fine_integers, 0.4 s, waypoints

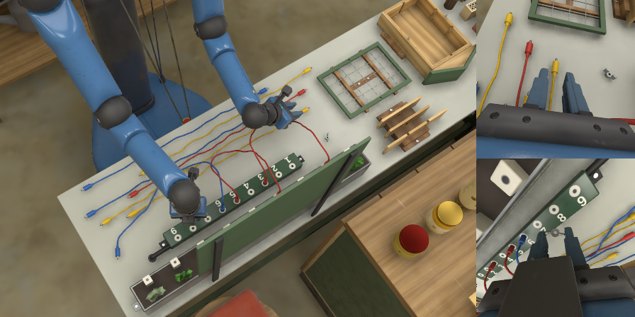R 614 -149 114, -2 7 -100, -53 -84 -5, 29. L 485 319 57, 0 76 -64, 100 0 0, 26. Base. Camera 997 -348 1620, -28 25 -93, 56 83 6
61413,-14941,11380,-29555,8547,649,2869,48501,31910,5664,-17061,-17016,-7948,2555,0,0,0

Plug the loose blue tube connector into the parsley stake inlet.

63760,-12436,10301,-30764,3786,-3765,2638,48515,31917,5653,-17064,-17017,-7946,2555,-13,-1,1
